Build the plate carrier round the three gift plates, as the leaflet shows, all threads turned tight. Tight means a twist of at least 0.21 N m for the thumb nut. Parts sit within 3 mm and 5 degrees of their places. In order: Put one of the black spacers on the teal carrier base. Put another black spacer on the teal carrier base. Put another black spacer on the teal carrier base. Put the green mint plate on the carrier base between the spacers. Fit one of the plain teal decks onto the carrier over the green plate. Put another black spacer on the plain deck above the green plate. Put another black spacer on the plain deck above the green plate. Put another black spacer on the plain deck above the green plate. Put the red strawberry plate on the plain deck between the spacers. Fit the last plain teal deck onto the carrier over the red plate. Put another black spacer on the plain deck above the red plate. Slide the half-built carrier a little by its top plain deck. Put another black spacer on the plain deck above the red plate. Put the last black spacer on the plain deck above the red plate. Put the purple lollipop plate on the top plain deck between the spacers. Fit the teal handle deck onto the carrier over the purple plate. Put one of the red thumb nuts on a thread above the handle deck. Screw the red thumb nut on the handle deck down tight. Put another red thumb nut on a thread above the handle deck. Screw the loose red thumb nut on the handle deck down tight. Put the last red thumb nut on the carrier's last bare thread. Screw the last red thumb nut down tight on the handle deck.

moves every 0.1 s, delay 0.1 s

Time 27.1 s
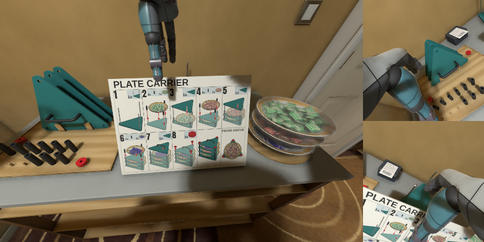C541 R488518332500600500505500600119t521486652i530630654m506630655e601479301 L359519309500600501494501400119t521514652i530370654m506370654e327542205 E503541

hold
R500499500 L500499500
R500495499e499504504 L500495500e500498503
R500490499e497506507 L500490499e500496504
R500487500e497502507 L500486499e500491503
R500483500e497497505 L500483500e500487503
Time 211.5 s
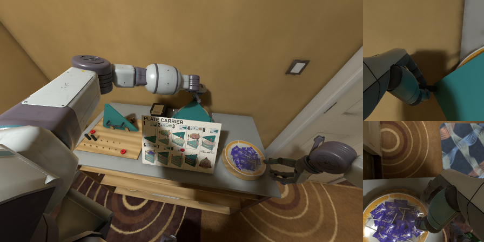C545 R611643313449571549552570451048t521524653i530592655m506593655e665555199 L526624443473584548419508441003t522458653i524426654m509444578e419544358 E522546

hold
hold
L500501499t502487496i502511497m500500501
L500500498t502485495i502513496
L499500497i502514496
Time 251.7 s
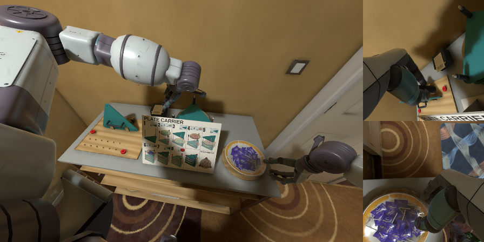C545 R611643313449571548552570451048t521524653i530592655m506593655e665555199 L481595380448585492516500401003t521459653i524427655m509445579e401514350 E522546

L552506499500498500500e559488515
L552506499e561485510
L551507500500498499500e559489507
L551505500e554498506
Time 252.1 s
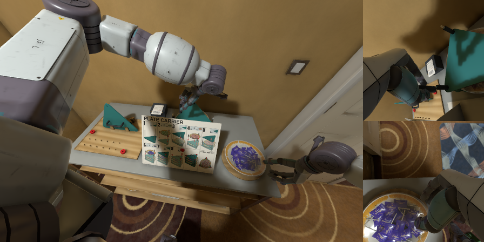C546 R611643313449571549552570451048t521524653i530592655m506593655e665555199 L504598380448585490519500402003t521459653i524427655m509445579e428507356 E522546

L551509499500498499500e553506505
L551508499e558495499
L552505500501499500500e557493495
L551507499500499500500e553505496
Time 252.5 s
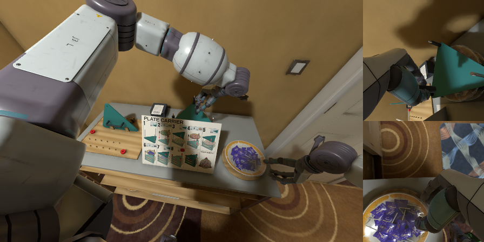C546 R611643313449571549552570451048t521524653i530592655m506593655e665555199 L526600380448585489522500402003t521459653i524427655m509445579e453505357 E522546

L548508499500498499500e546512497
L542505500e539511495
L529504500t502491497e527508496
L516502499
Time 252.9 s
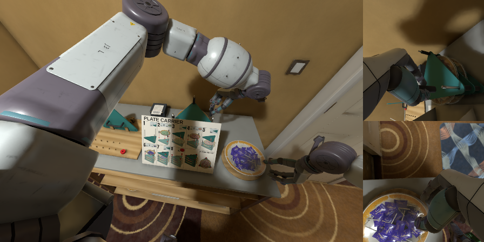C545 R611643313449571549552570451048t521524653i530592655m506593655e665555199 L546603379449585487525500403003t521459653i524427655m509445579e474509356 E522546

L507502499
L503499500
hold
hold
